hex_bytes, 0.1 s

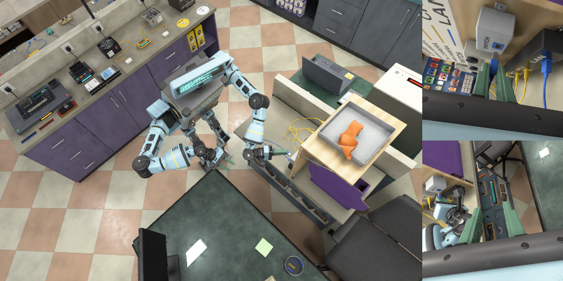R -88 1339 522, 70 66 -26, -65 46 -60, 34. L 226 1414 622, 100 -1 -1, 1 100 -1, 12. Base. Camera 1677, -13 88 45, 99 14 0

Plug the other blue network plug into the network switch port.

800800800800800800B0F81780B82E800800800FFF800800800
